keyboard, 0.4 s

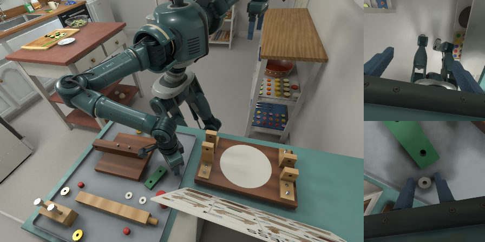R -88 597 358, 0 100 0, -48 1 88, 37. L 296 327 862, 0 100 0, -55 0 -83, 110. Base. Camera 613, -7 70 71, 100 10 0

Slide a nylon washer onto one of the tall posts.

R> x35
